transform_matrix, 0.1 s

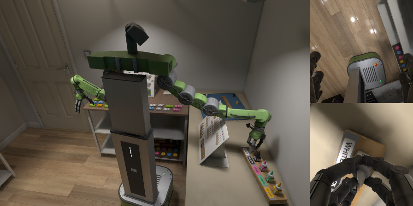R 90 -796 94, -1 0 -100, 71 -71 -1, 0, tips 20 -4 146, 18 7 145, -18 7 146, -18 -6 146. L 77 543 187, 0 0 -100, 96 -30 0, 126, tips 18 74 147, 18 -74 147, -18 -74 147, -18 74 147. Base. Camera -986 -529 1061, 78 31 -54, 34 -94 -5
right matrix: 0.709 0.706 -0.010 0.090 0.706 -0.709 0.004 -0.796 -0.004 -0.010 -1.000 0.094; gripper: 0.000; thumb: 0.020 -0.004 0.146; index: 0.018 0.007 0.145; middle: -0.018 0.007 0.146; ring: -0.018 -0.006 0.146
left matrix: 0.297 0.955 0.002 0.077 0.955 -0.297 0.003 0.543 0.004 0.001 -1.000 0.187; gripper: 0.126; thumb: 0.018 0.074 0.147; index: 0.018 -0.074 0.147; middle: -0.018 -0.074 0.147; ring: -0.018 0.074 0.147
base: 0.000 0.000 0.000

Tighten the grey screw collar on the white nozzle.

right matrix: 0.712 0.703 -0.010 0.090 0.703 -0.712 0.004 -0.795 -0.004 -0.010 -1.000 0.094; thumb: 0.019 -0.003 0.144; index: 0.018 0.002 0.142; middle: -0.018 0.001 0.142; ring: -0.018 0.000 0.142
left matrix: 0.297 0.955 0.002 0.077 0.955 -0.297 0.002 0.543 0.003 0.001 -1.000 0.187
